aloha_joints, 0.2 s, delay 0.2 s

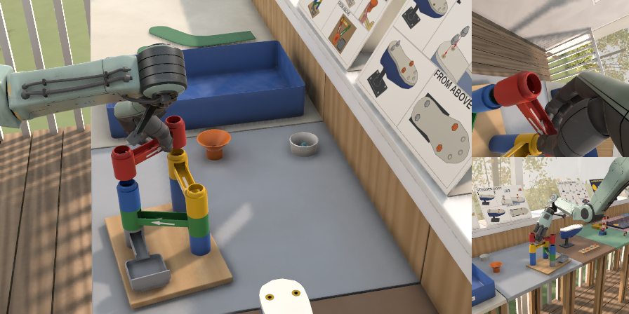R joints 27 31 67 45 -109 -136, 634 -120 206, 41 17 -90, -37 93 1, 20, tips 19 36 148, 30 75 150, 8 75 149, -13 52 67. Torso joints 819. Base. Camera 286 -1124 857, 38 74 -55, 88 -47 -3
[0.472, 0.544, 1.177, 0.783, -1.903, -2.376, 0.17, 0.019, 0.036, 0.148, 0.030, 0.075, 0.150, 0.008, 0.075, 0.149, -0.013, 0.052, 0.067, 0.819, 0.000, 0.000, 0.000]

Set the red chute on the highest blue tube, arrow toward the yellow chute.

[0.469, 0.549, 1.171, 0.772, -1.912, -2.372, 0.05, 0.022, 0.063, 0.139, 0.029, 0.062, 0.146, 0.007, 0.062, 0.144, -0.013, 0.052, 0.067, 0.819, 0.000, 0.000, 0.000]
